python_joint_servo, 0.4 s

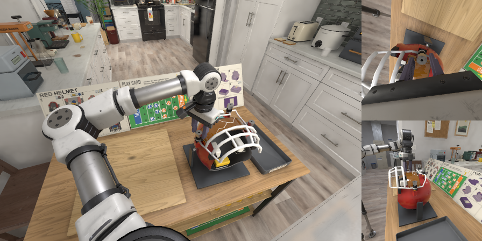R joints -20 97 77 116 78 99 150, 569 -267 275, 0 0 -100, 93 37 0, 37. Torso joints 684. Base. Head -25 43. Camera 245 -35 701, 66 -31 -68, -43 -90 0
arm.servo_j([-0.344, 1.697, 1.339, 2.032, 1.354, 1.723, 2.613])
arm.gripper.move(0.037)
torso.move(0.684)
base.move(0.000, 0.000, 0.000)
head.move(-0.443, 0.751)

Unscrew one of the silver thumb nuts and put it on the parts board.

arm.servo_j([-0.345, 1.679, 1.325, 2.037, 1.364, 1.743, 2.837])
arm.gripper.move(0.000)
head.move(-0.446, 0.750)
